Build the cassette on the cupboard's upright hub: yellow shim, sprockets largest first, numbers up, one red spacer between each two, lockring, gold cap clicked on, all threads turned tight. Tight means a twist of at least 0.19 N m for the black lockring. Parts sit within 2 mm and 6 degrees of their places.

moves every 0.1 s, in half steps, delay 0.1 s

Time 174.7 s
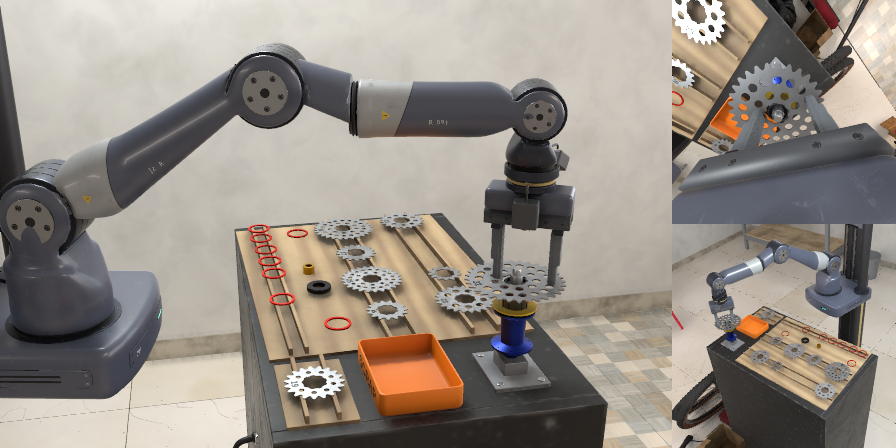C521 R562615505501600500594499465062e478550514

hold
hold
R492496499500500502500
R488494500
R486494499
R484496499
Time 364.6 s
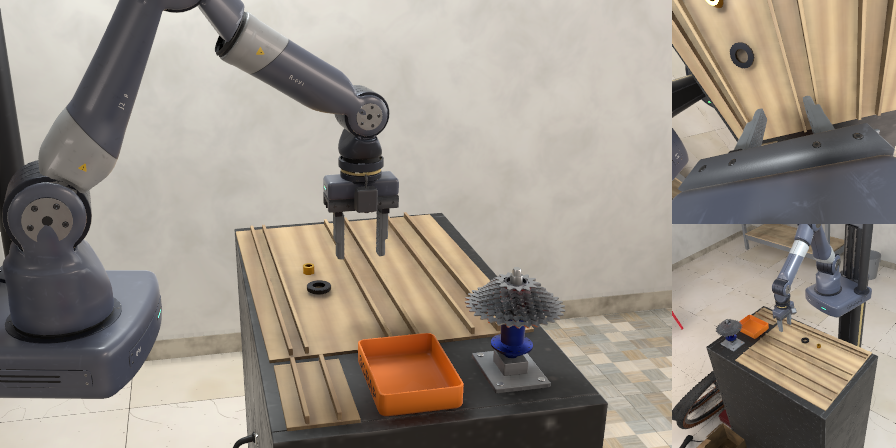C521 R504628558500600500598500520055e443515537

R428534562
R433540559500500500500
R454546539
R475548521
R489538506
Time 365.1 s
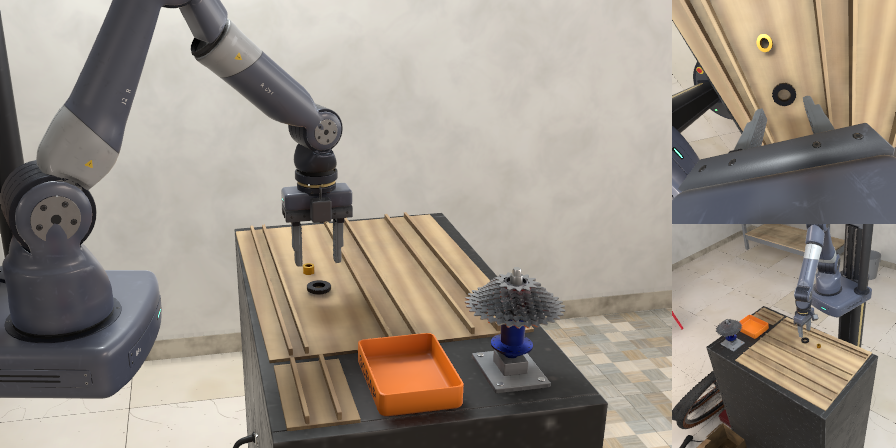C521 R489640571500600499598500520055e442517545

R496522501
R498512498
R500506498
hold
hold
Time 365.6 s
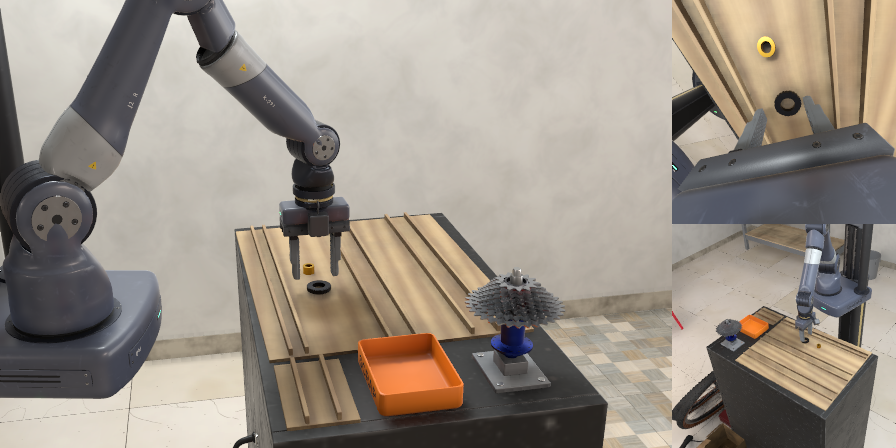C521 R489643571500600500598500520055e444519546

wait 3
R501504496
R505510495
R505516495500498500500
R503518495
R502516498
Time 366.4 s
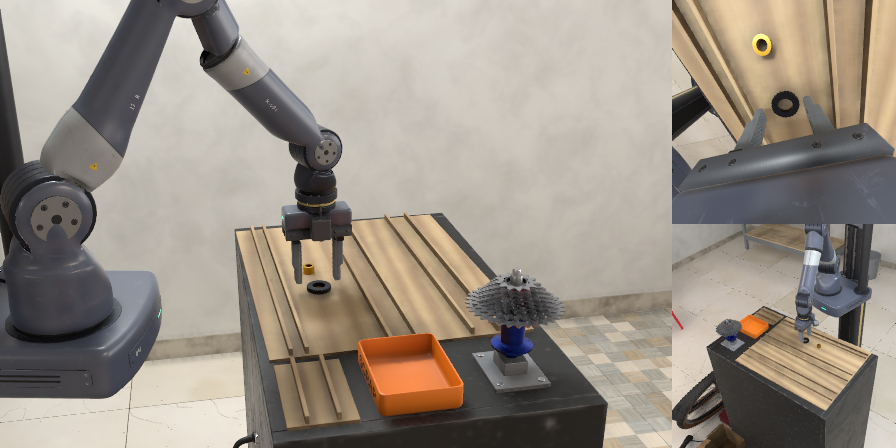C521 R490645571500600500598500521055e446520547

R500514498
hold
hold
hold
R500498498502500498476
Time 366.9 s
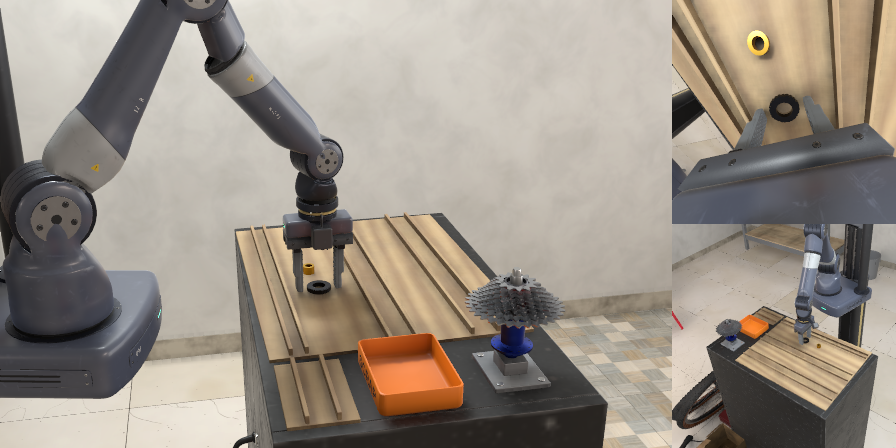C521 R490648570500600500598500521055e447522548

hold
R500498498500500500500
hold
hold
hold
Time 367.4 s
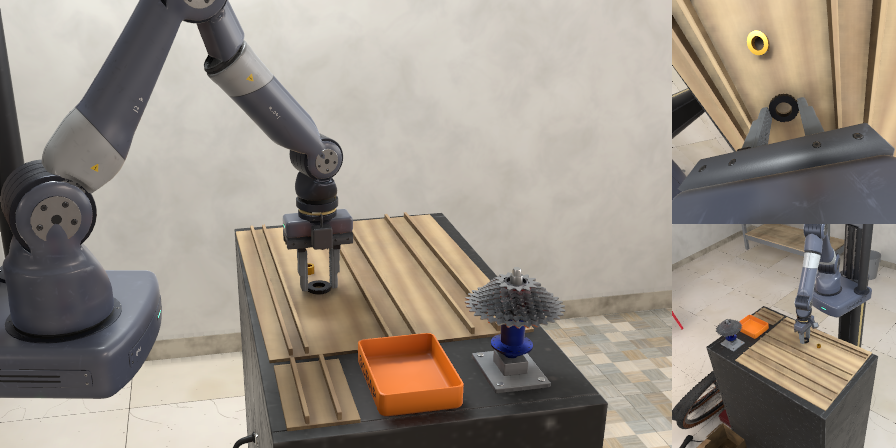C521 R491648570500600500598500521040e447521548

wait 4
R500500498
hold
hold
R500486498
R501468496
R512446488500494500500
R526432475500486500500
R543438458500476500500
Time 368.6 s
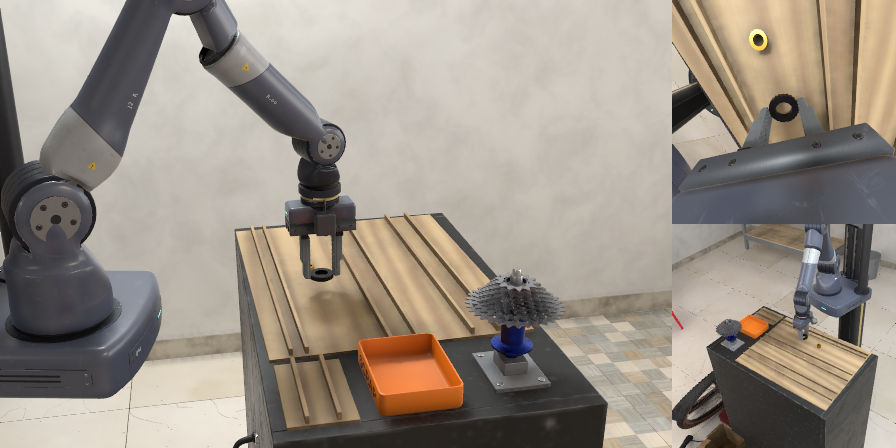C521 R494638568501600500597499526040e443517543

R557454443500468500500
R566462437500466500500
R566466437500466500500
R566466437500464500500
R566466437500464500500
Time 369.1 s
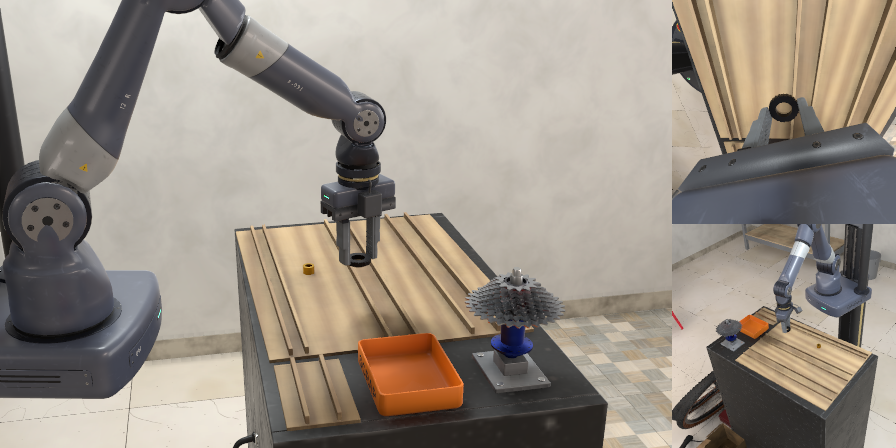C521 R509628553500600500585500552040e445517536

R566466437500464500500
R564468438500464500500
R566466437500464498500
R564468438500466498500
R566466436500466500500
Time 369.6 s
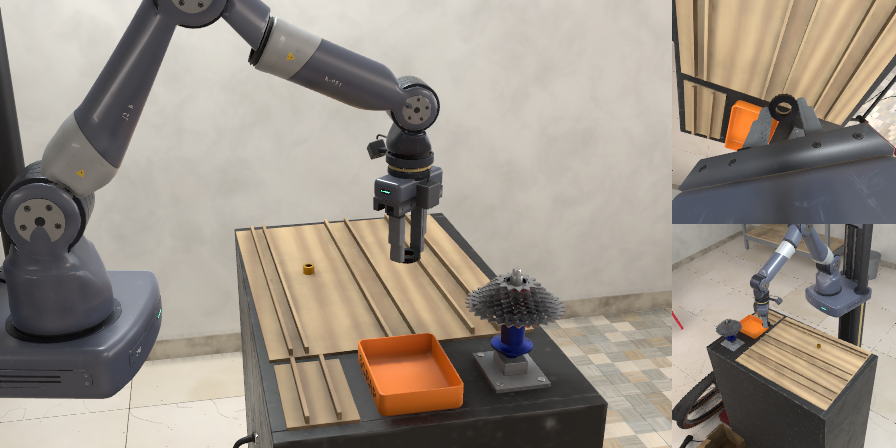C521 R528618535500600500561499579040e454522527

R569466433500466500500
R570466435500472500500
R571468433500476498500
R571470431500482498500
R568472435500488500500
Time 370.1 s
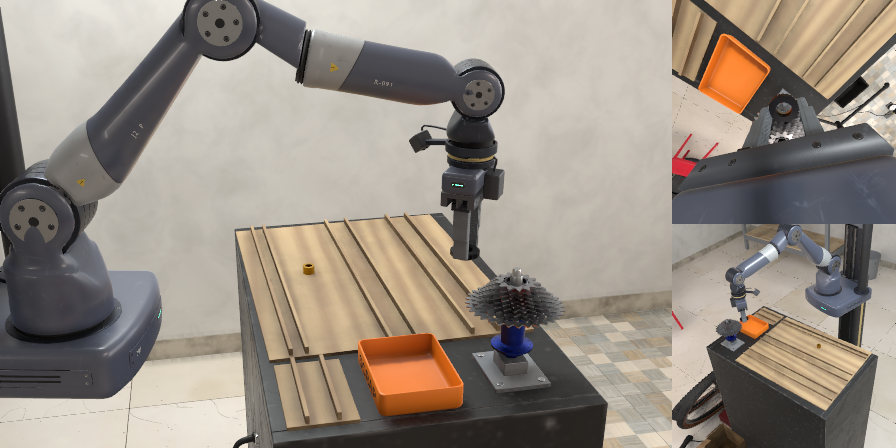C521 R546610518500600501540500591040e463530521

R559476445500492500500
R545484457
R527492471500498498500
R517500483500496498500
R510506490
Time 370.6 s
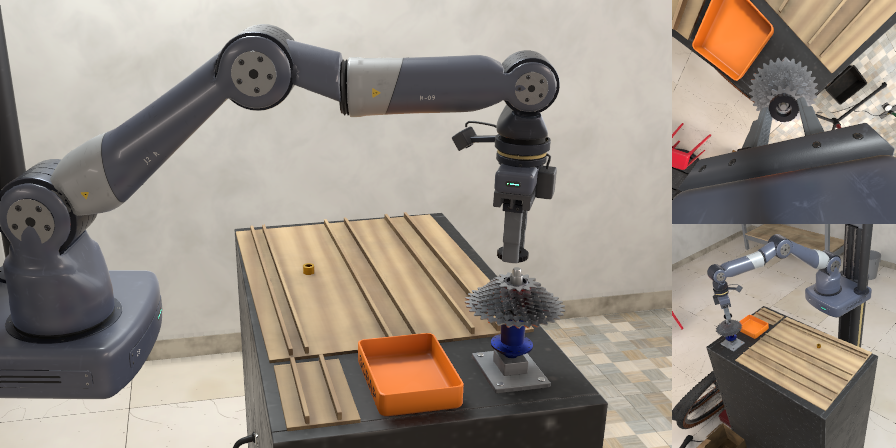C521 R559606506500600501535499594040e475545514

R503508495
R500506498
R498502498
hold
hold
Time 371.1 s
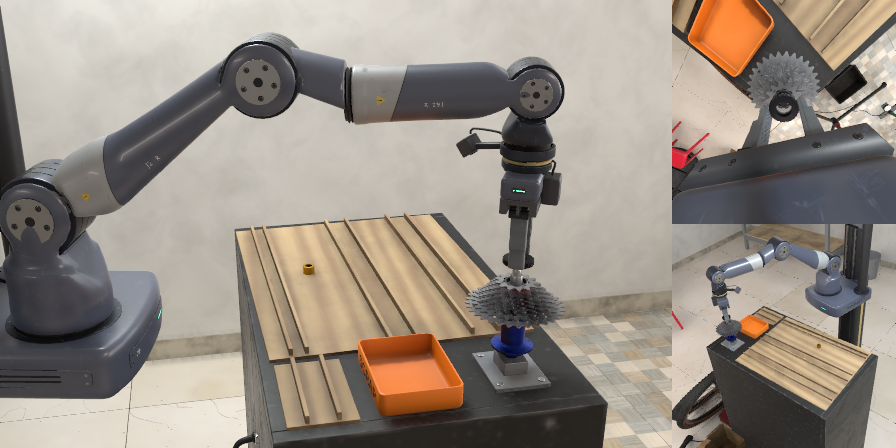C521 R560608505500600500534500594040e476547513

hold
hold
hold
hold
hold
R496498501
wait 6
R498510500
R500522498498500500500
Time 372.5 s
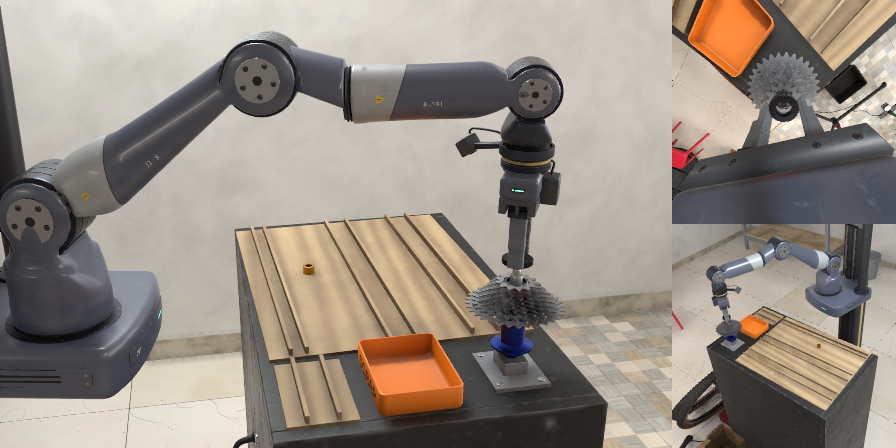C521 R559609505500600501534499594040e476546513

R500524498
R498520500
R498514500
R498510498
hold
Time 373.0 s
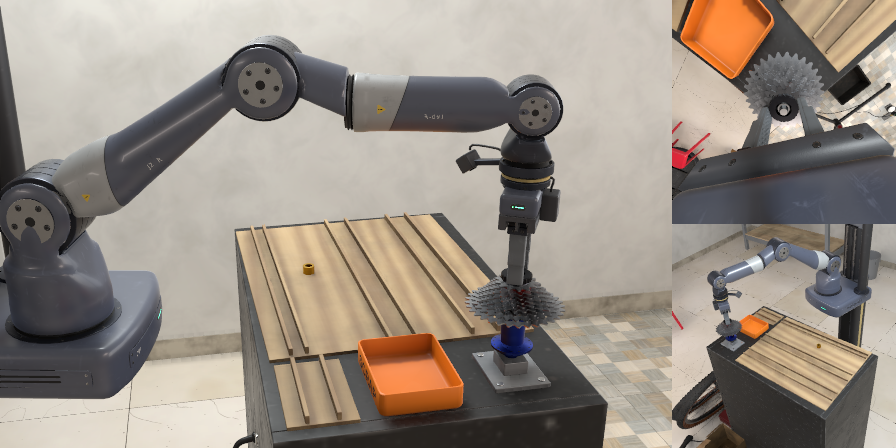C521 R560614505500600499534501594040e476547514

hold
hold
R498504500500532498500
R498502500500566498500
R498502500500592500500
R498502500502606500500
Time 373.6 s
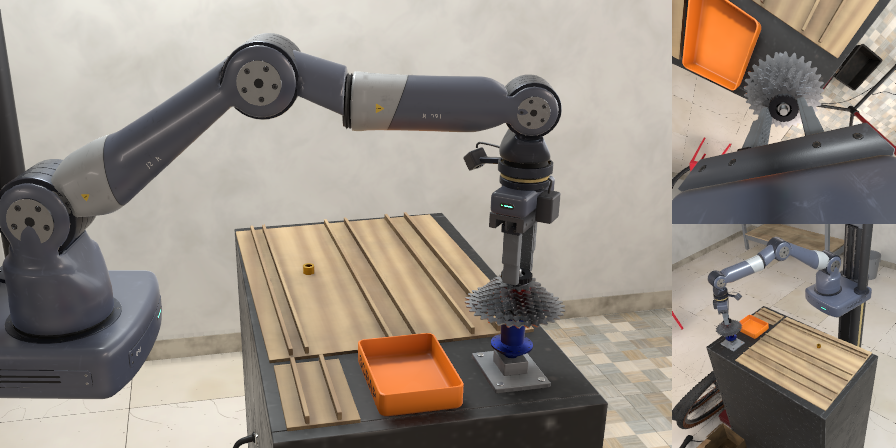C521 R560614505500600499569501572040e476547514

R498502500500612498500
R498502500500610500500
R500502500500610500500
R500500500500612498500
R500500500500612498500
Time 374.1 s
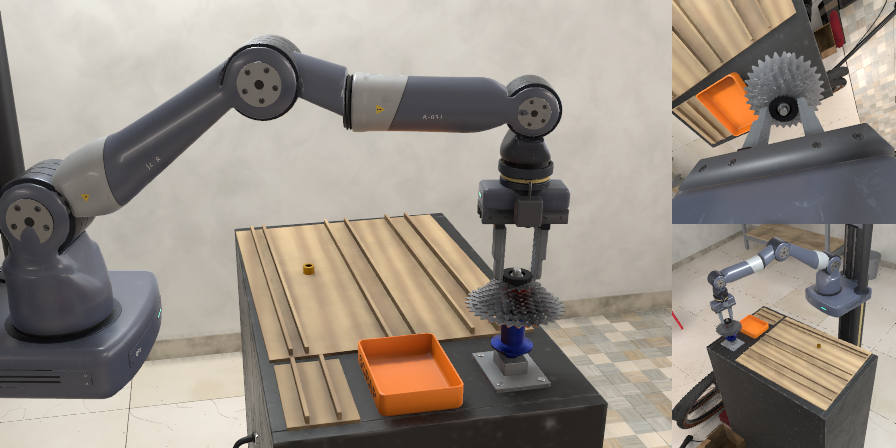C521 R559614505500600499598500478040e476547514

R500500500500612498500
R500500500500610498500
R502500500500608498500
R502498500500600498500
R502498500500580498500
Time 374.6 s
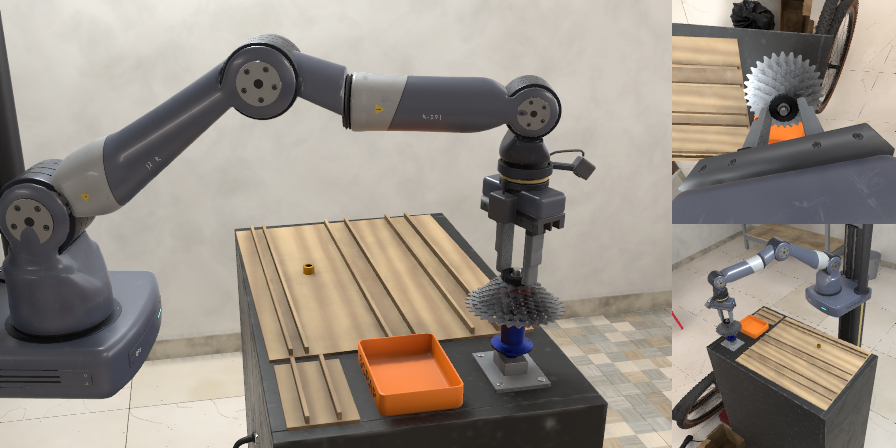C521 R559614505500600500535500406040e476547513

R502498500498548498500
hold
R502498500500504498500
hold
hold
R498498500500500500500
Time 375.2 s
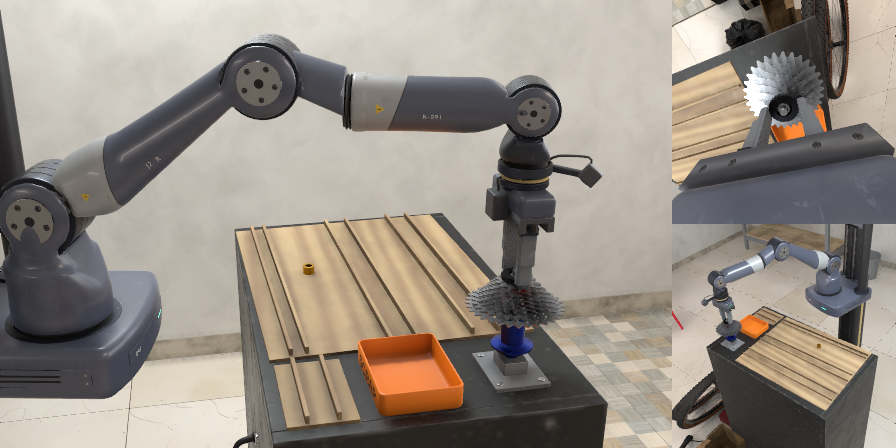C521 R559614505499600500515500401040e476547514

hold
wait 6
R498498500500500500510
hold
hold
hold
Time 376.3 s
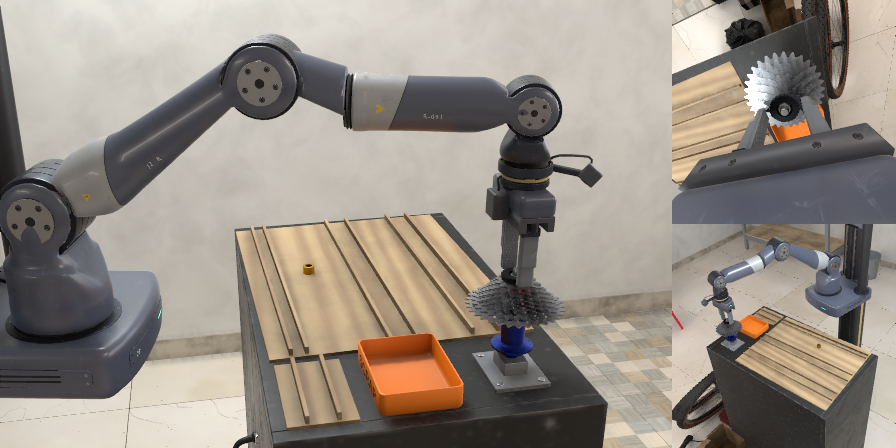C521 R559614506499600500515500401050e476547514

hold
R500498498500480498500
R502498498500450498500
R502498500500422500500
R500500500500404500500
R498498498502396500500
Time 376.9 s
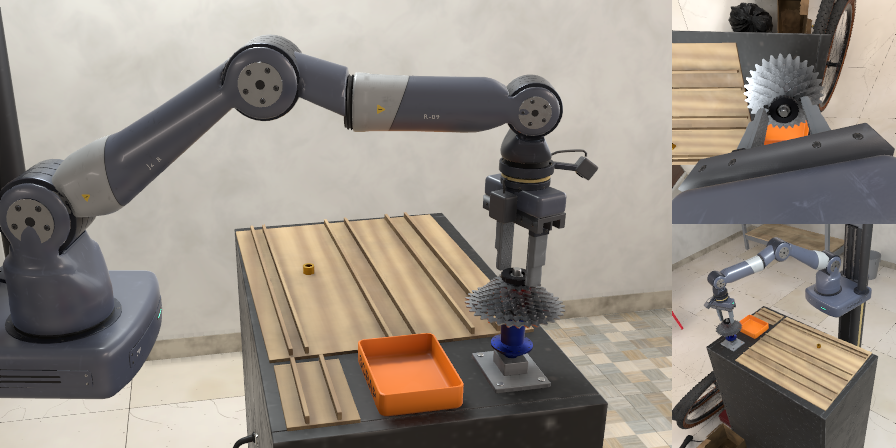C521 R560614505500600499562499422050e476547514

R498498498502392500500
R498498498500394500500
R498498500500394500500
R498498500500392500500
R498498498500394500500
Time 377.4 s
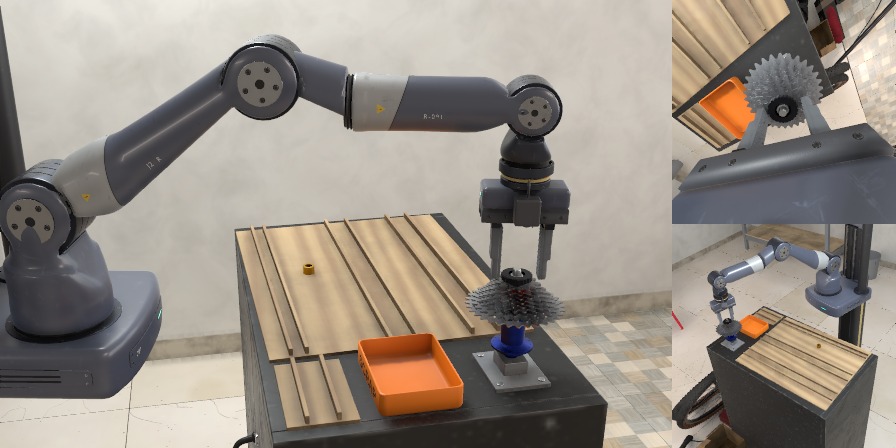C521 R560614505500600499600500501050e476547514

R498498498502392500500
R498498498502394500500
R498500500500392500500
R498498500500394500500
R498498500500392500500
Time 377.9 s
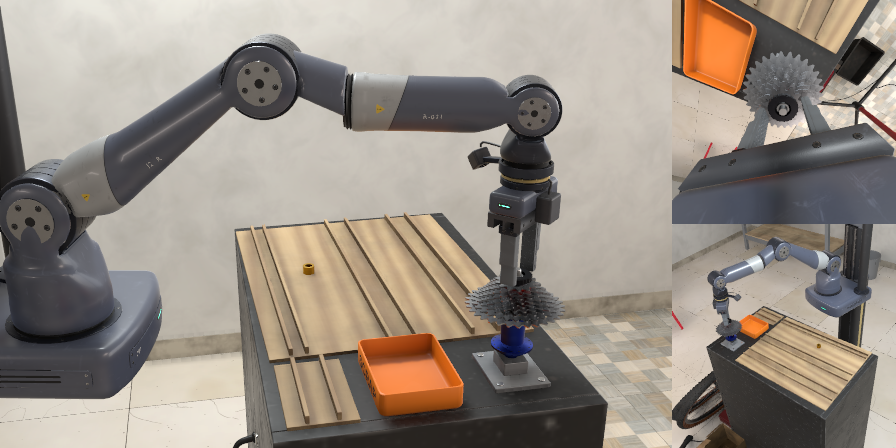C521 R560614505500600500553500585050e476547514

R498498498500392500500
R498498498500394500500
R498498498500394500500
R498500498500394500500
R498500500500392500500
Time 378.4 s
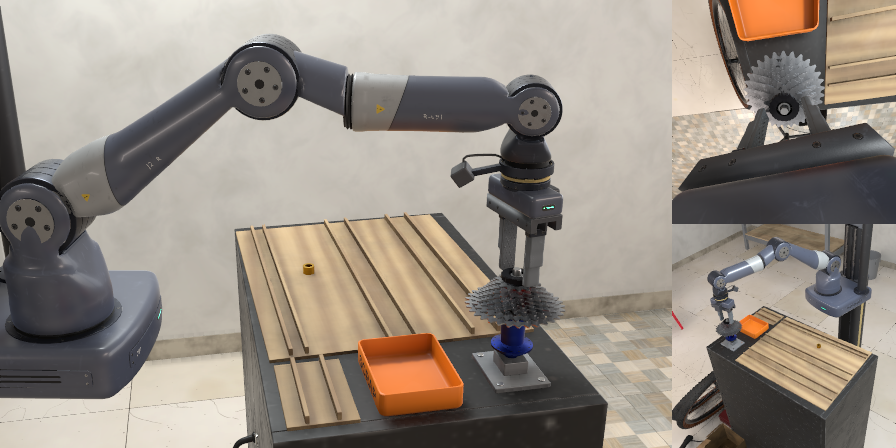C521 R560614505500600500448501585050e476547514

R498498500500392500500
R498498500500392500500
R498498498500394500500
R498498498500392500500
R498498498500392500500
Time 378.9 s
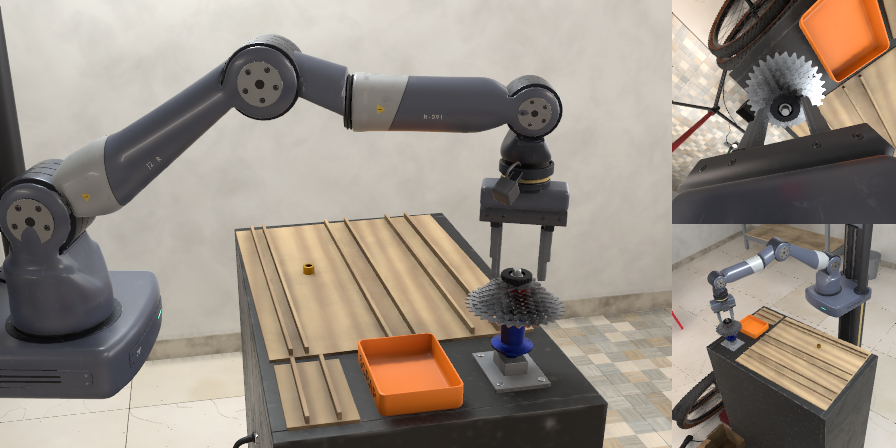C521 R560614505500600500400500502050e476547514

R498498500500392500500
R498498500500394500500
R498498500500392500500
R498498498500400500500
R498498498500414500500
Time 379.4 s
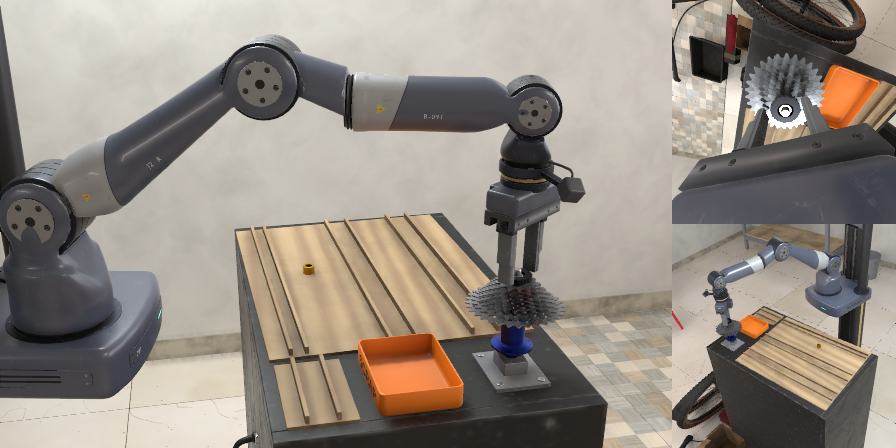C521 R560614505500600499443500418050e476547514

R498498498502442500500
R498498498502474500500
R498498498500494500500
R496500501500500500484
hold
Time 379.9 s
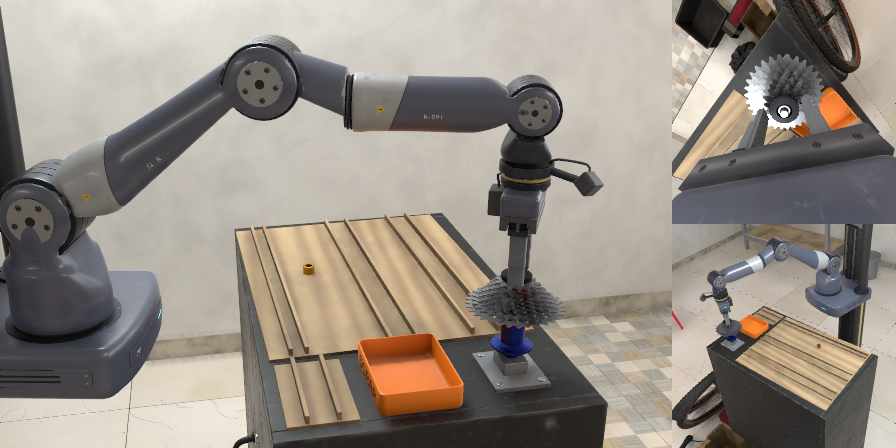C521 R560614505500600500467500406045e476547514

R498498500
hold
hold
hold
R498498500500532500500
R498498500500566500500
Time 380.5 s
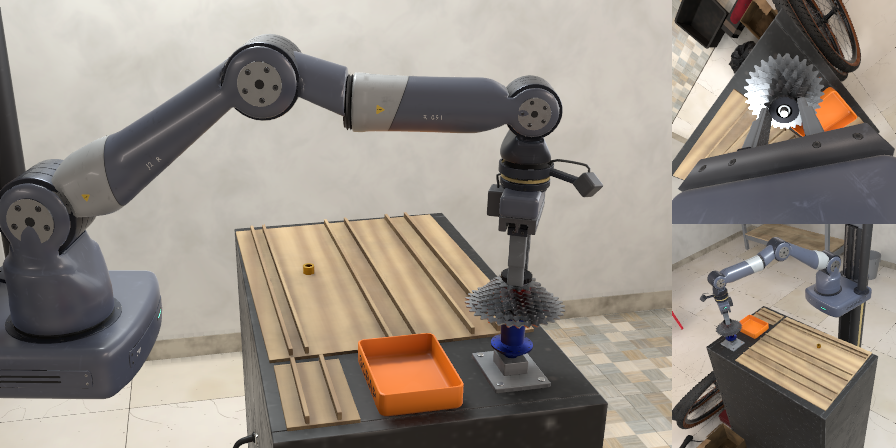C521 R560614505500600500459500409040e476547514

R498498500500588500500
R498498500500600500500
R500498500498608500500
R500498500498610500500
R500498502500610498500
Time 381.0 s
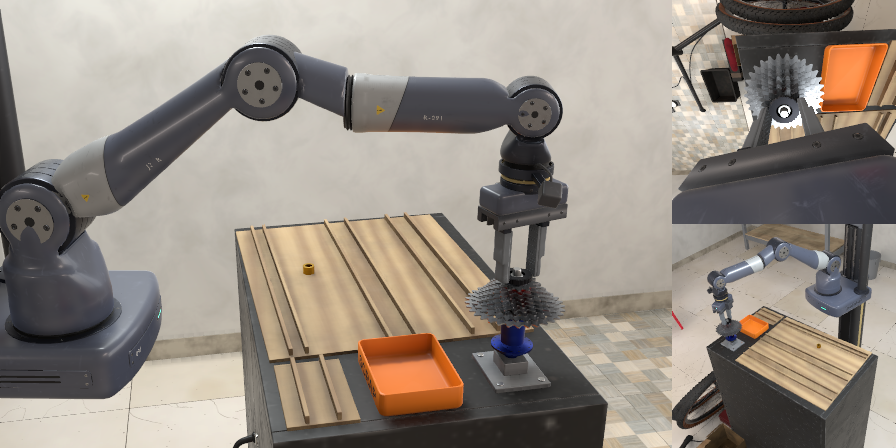C521 R560614505500600500403500477040e476548514

R500498502500608498500
R500498502500608498500
R502498502500608498500
R502498502500610498500
R502498502500610498500
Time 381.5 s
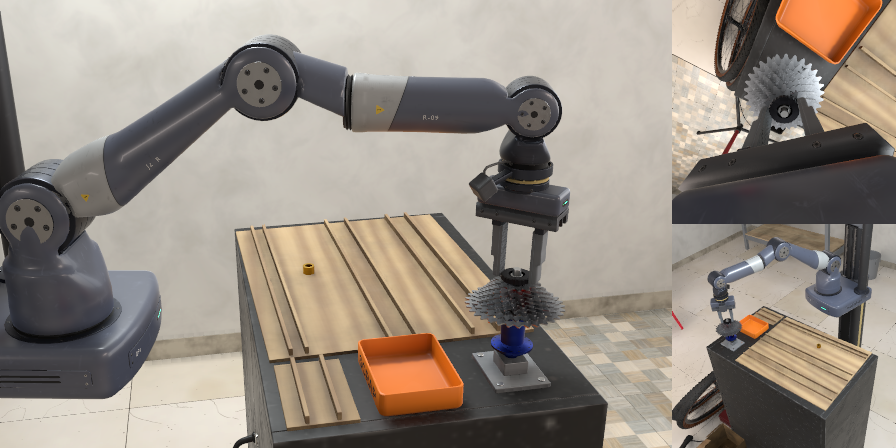C521 R559614505499600499429500570040e476547514

R502498502500608498500
R502498502500608498500
R504498499500608498500
R504498499500608498500
R504498499497608496500
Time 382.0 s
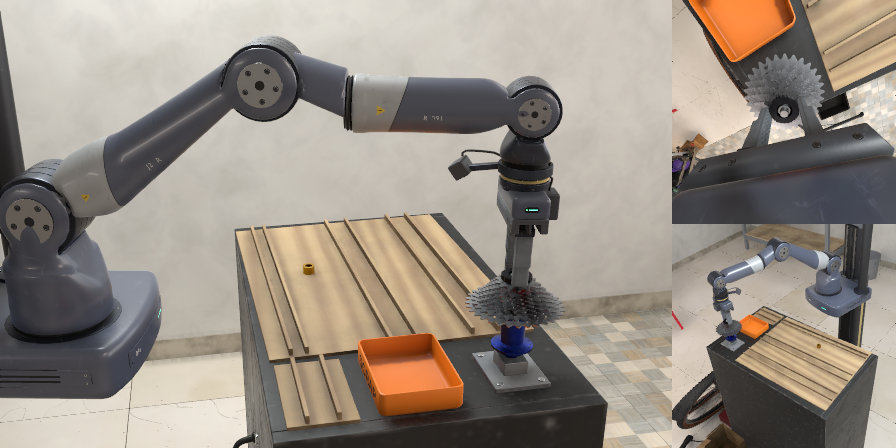C521 R559614505499600500511500599040e476548514

R504498499497608496500
R502498500500610498500
R502498498500610498500
R502498498498610498500
R502498498498610498500
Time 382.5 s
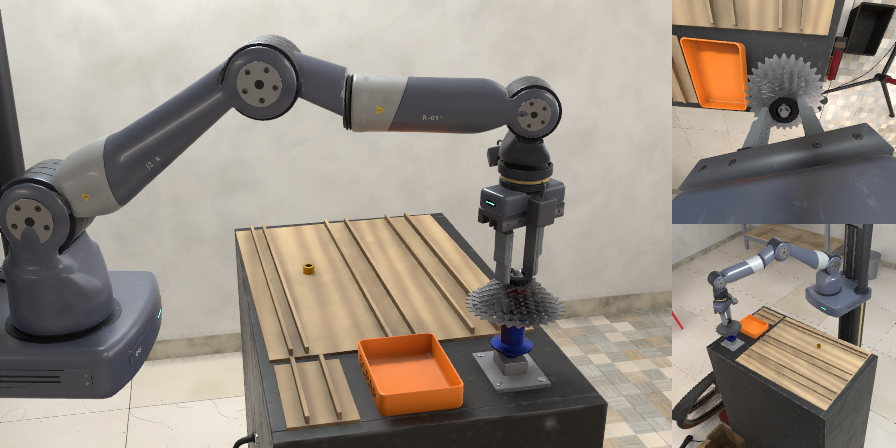C521 R559614506500600500594500535040e476547514

R502498498498610498500
R502498498500608498500
R502498498500608498500
R502498498498608498500
R500498498498610498500
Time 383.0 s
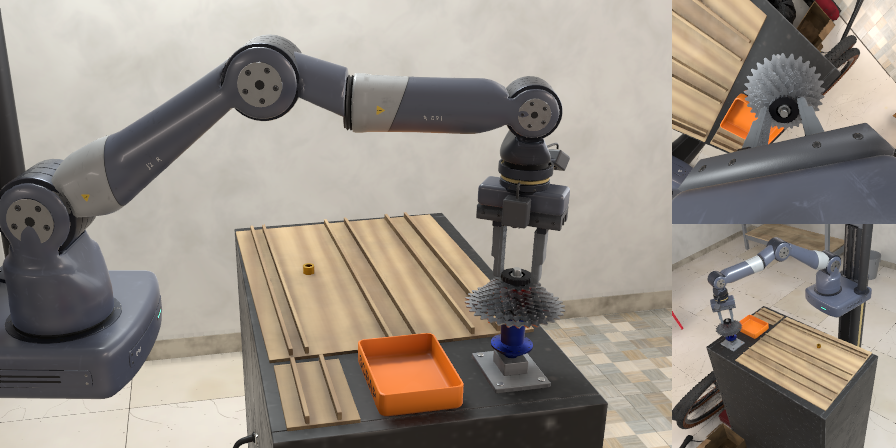C521 R560614506500600500579500439040e476548514

R500498498500606498500
R500498498500594498500
R500498498498578498500
R500498498498546498500
R500498498500516498500
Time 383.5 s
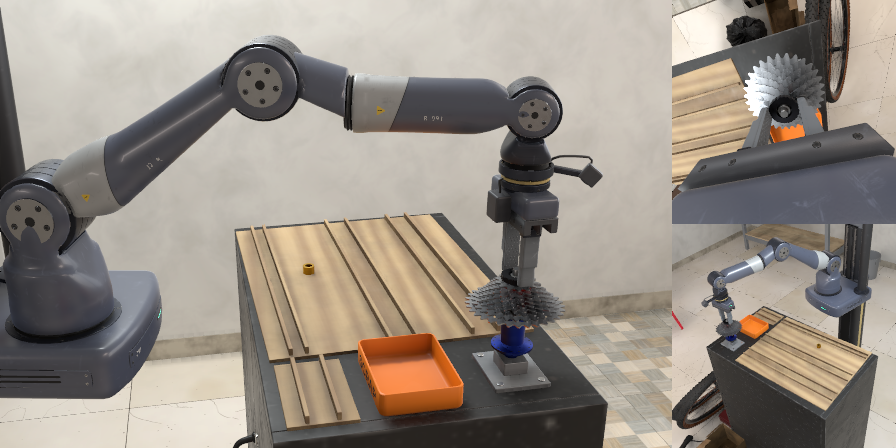C521 R560614505500600500517500402040e476547514

hold
hold
R500498498500500500510
hold
hold
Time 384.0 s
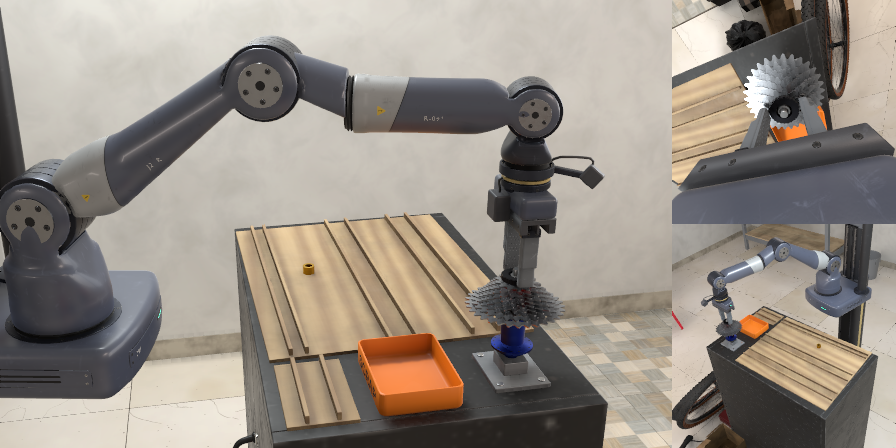C521 R560614505500600500514500401050e477548513

hold
R496496501500482498500
R498496500500452498500
R498496500500424500500
R498500498500406500500
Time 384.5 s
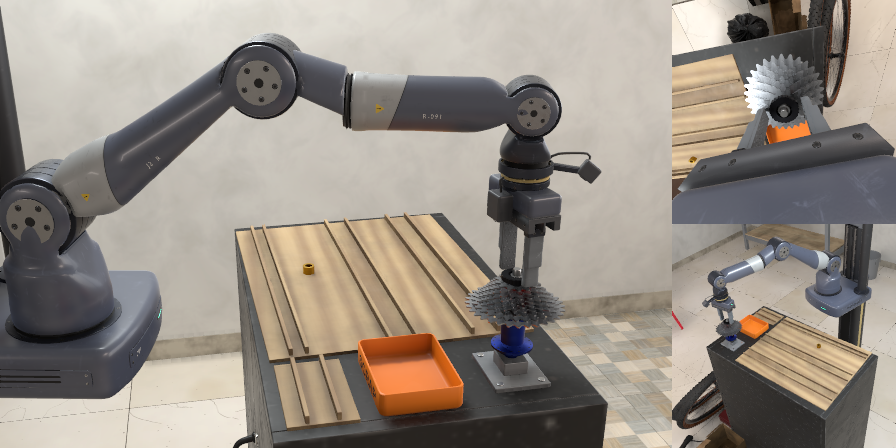C521 R560614505501600500537500407050e476547514

R498500498500396500500
R498498498500394500500
R498498500500394500500
R498498500500392500500
R498498500500392500500
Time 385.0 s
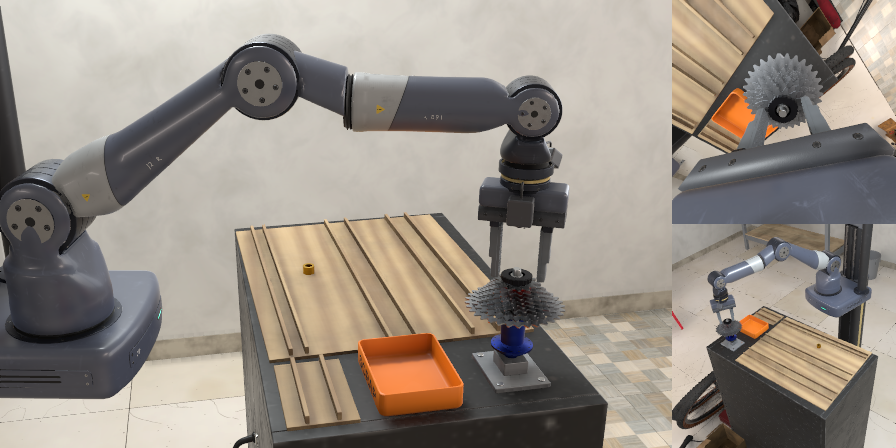C521 R560614505500600499599500489050e476547514

R498498498500394500500
R498498498500392500500
R498498498500392502500
R498500498500394502500
R498500500502394500500
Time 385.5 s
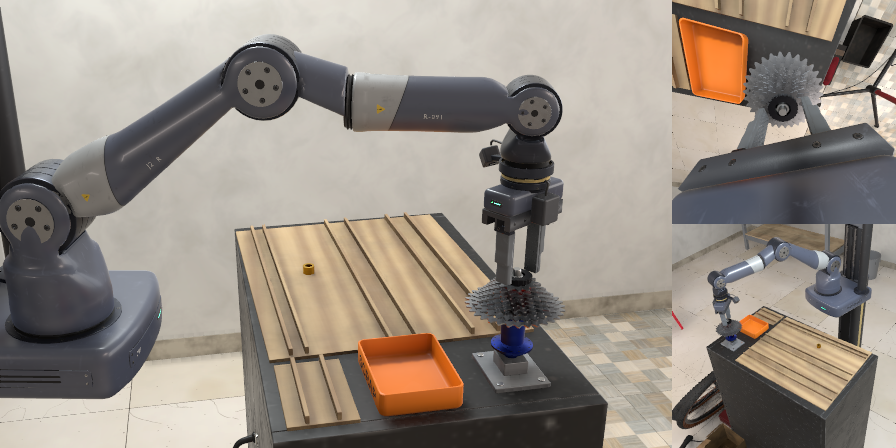C521 R560614505500600499570501571050e476547514

R496498501502392500500
R498496498500394500500
R498498498500392500500
R498498500500392500500
R498498500500394500500
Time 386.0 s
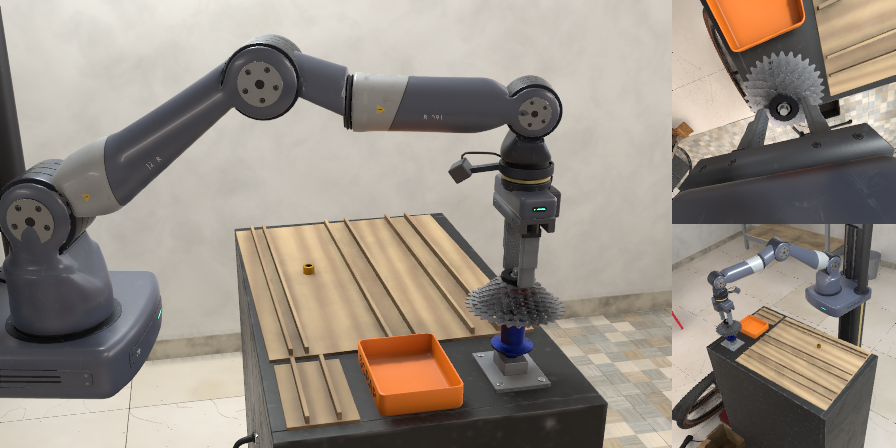C521 R560614505500600500467500594050e476547514

R498498498500394500500
R498500498500392500500
R498498498500392500500
R498498500500392500500
R498498500500392500500
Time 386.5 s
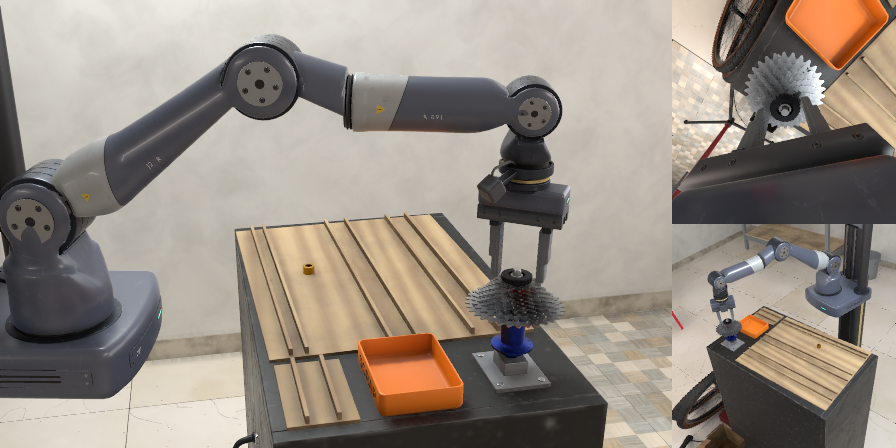C521 R560614505500600499406500533050e476547514

R498498500500392500500
R498498498502392500500
R498498498502392500500
R498498498500394500500
R498498500500400500500
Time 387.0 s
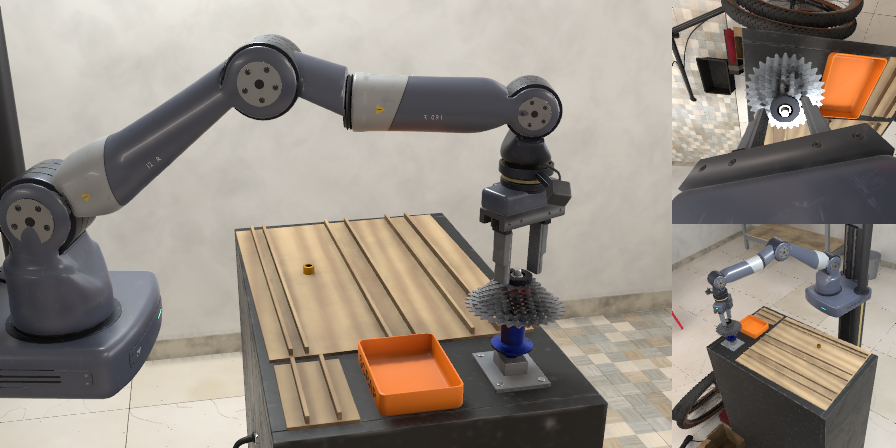C521 R560614505500600500428500430050e476547514

R498500500500414500500
R498500498500438500500
R498498498500472500500
hold
hold
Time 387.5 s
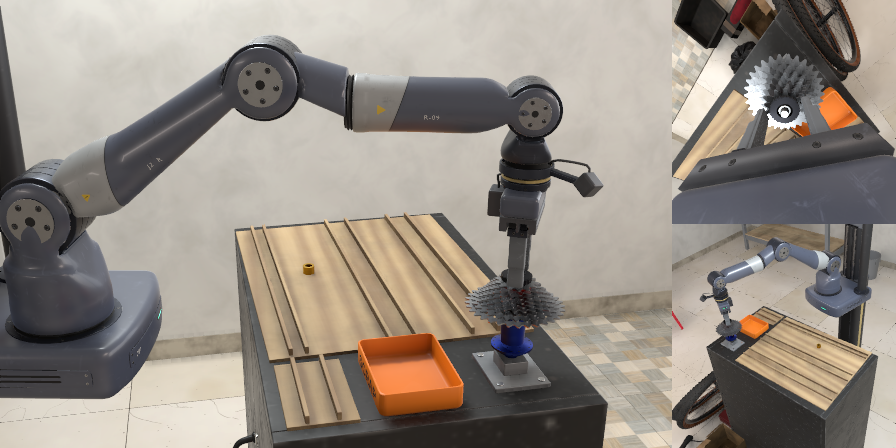C521 R560614505500600500467500406050e476547514

R498498500500500500484
hold
hold
hold
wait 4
R498498500500532500500
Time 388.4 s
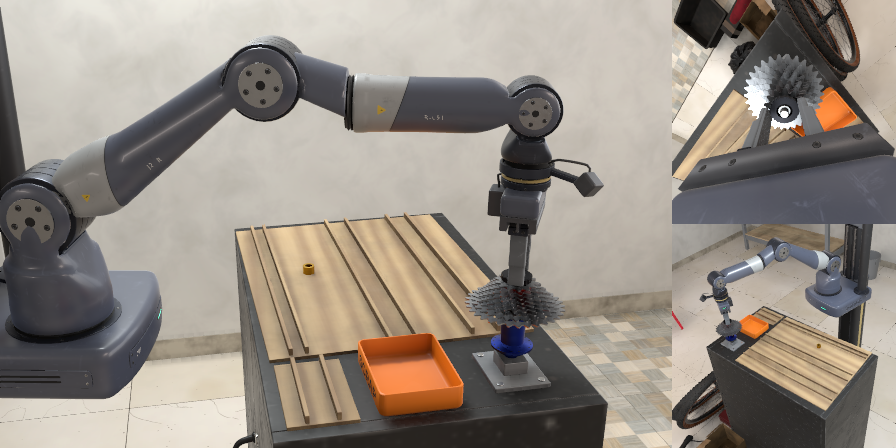C521 R560614505500600499467499406040e476548514

R498498500500566498500
R498498500500588498500
R498498500500600500500
R498498502500608500500
R498498502500608498500
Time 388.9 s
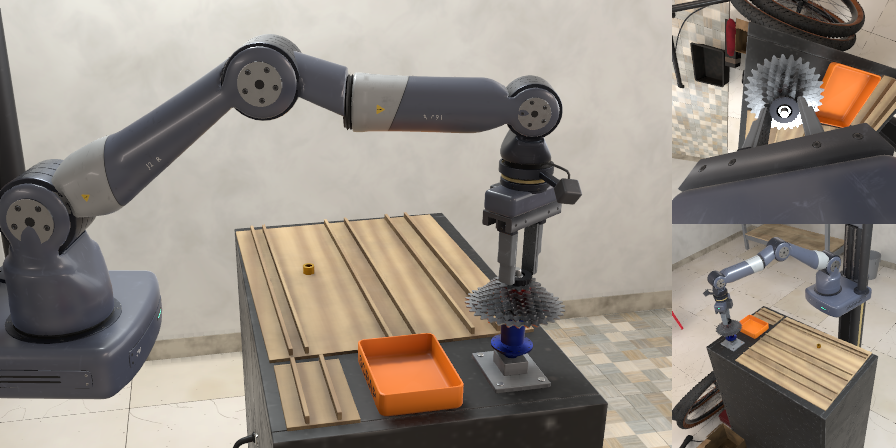C521 R560614505500600499419500441040e476547514

R498498502500608498500
R500498502500608500500
R500498502502608498500
R503500504500608498500
R502500502500608498500
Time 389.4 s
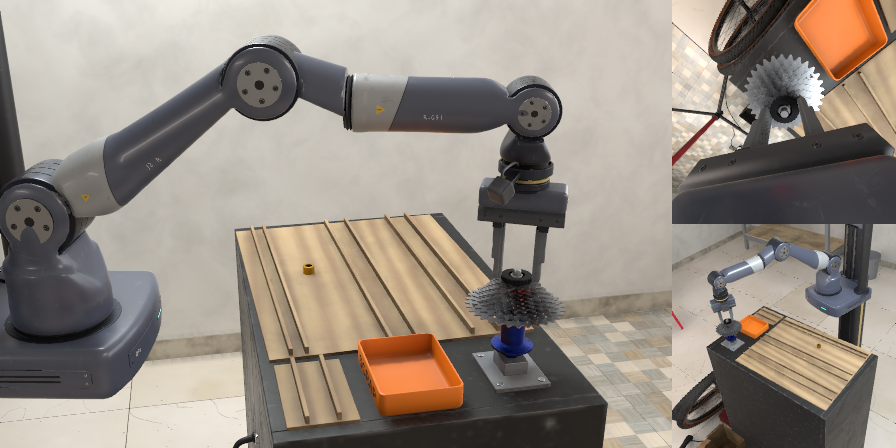C521 R559614505500600499411500546040e476547514

R502500502500610498500
R502500502500608498500
R504500501499608496500
R504500501499608496500
R504498499500610498500
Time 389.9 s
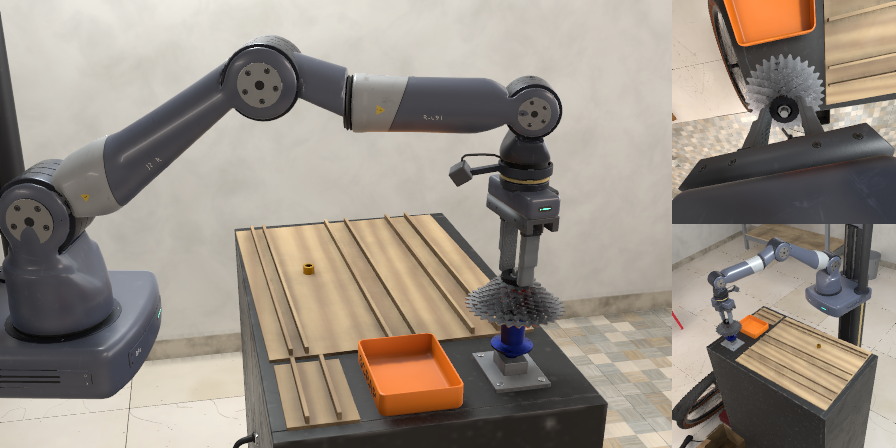C521 R559614505499600499490501600040e476547514

R504498499500610498500
R504498499499610496500
R504498499497610496500
R504498497498610498500
R504498497500608498500
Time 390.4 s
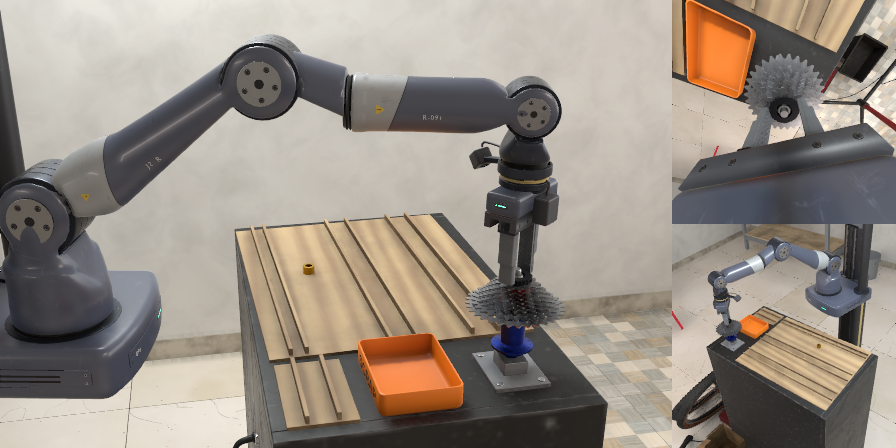C521 R559614506499600500580501560040e476548514

R502498498500608498500
R502498498498610498500
R502498498498610498500
R502498498498610498500
R502498498500608498500
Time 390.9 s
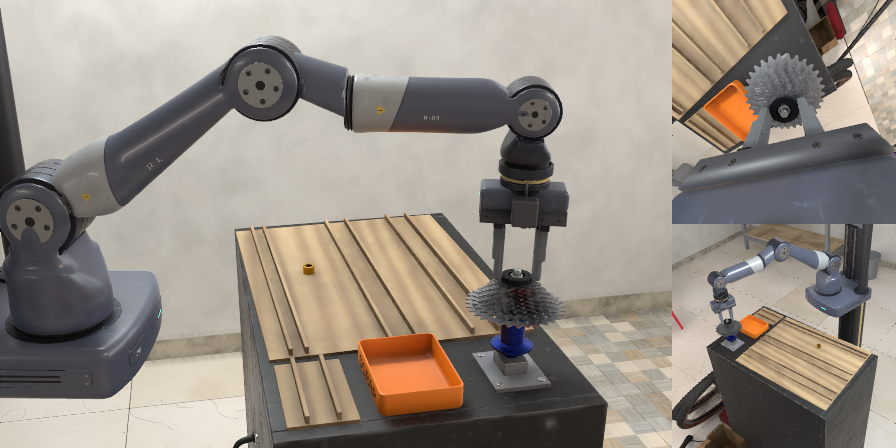C521 R560614506499600500597501475040e476548514

R500498498500608498500
R500498498498606498500
R500498498498594498500
R500498498498578498500
R500498498500546498500
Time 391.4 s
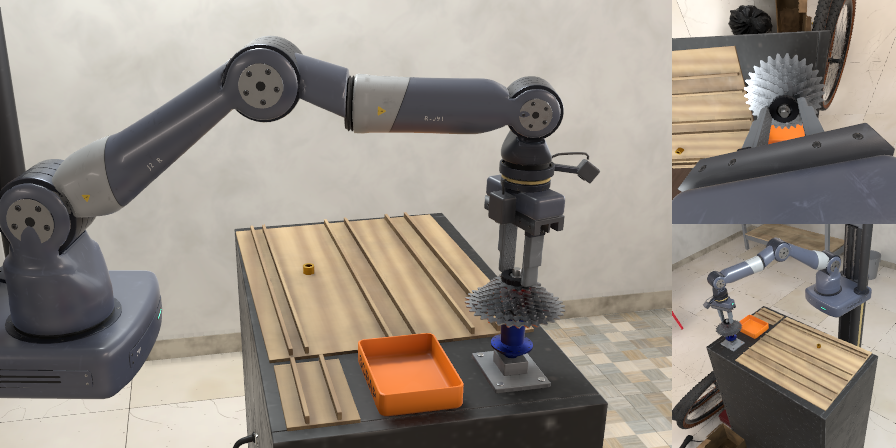C521 R560614505500600500528500404040e476548514

hold
hold
hold
R498498498498500498510
hold
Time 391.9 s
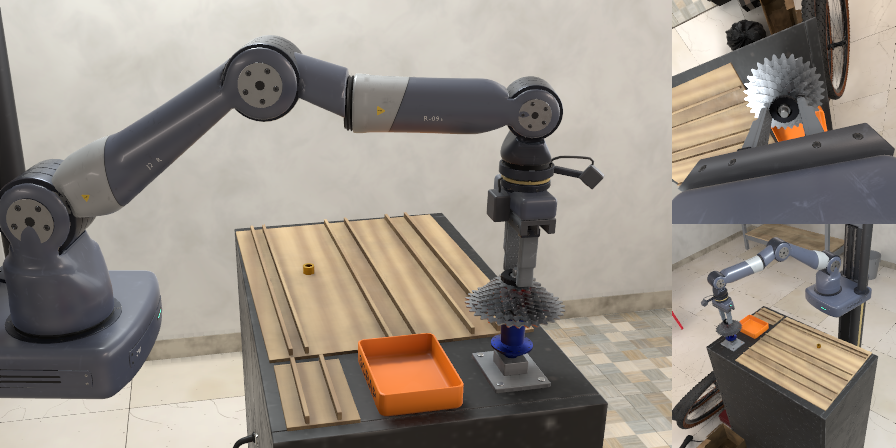C521 R560614505500600500514500401043e476547514

R498498500500498500500
hold
R498500498500482500500
R498500498500452500500
R498500498500422500500
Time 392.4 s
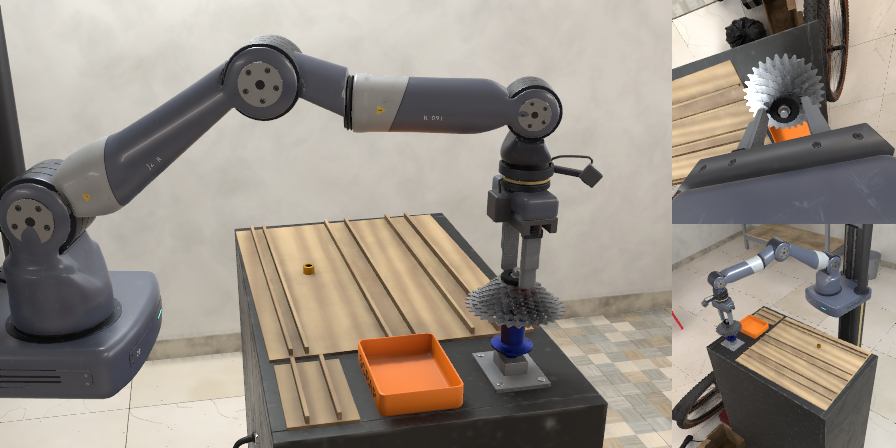C521 R560614505500600500525500403050e476547514

R498500498500402500500
R498498500502392500500
R498498500502390500500
R498498498500390500500
R498498498500388500500
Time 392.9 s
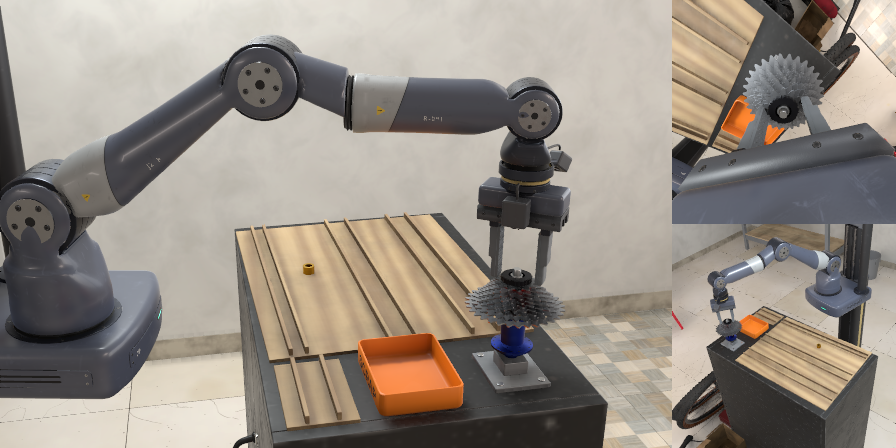C521 R560614505500600500596500473050e476547514

R498498500500388500500
R498498500502388500500
R498498498502388500500
R498498498500388500500
R498498500500390500500
